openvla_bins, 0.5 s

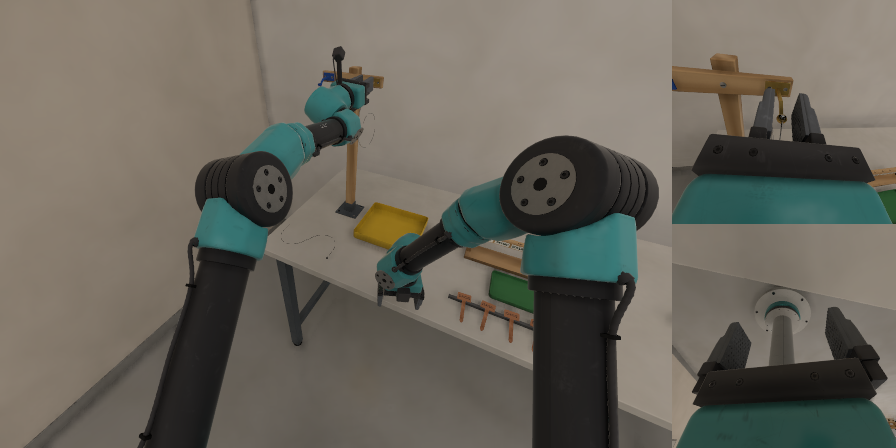R 178 219 795, 0 78 63, 99 7 -8, 94. L 83 -405 802, 59 -61 53, 80 40 -45, 24. Head 6 39. Camera 732, 0 -78 -63

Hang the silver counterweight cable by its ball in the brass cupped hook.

128 128 128 128 128 128 255 121 136 118 128 132 131 131 128 128
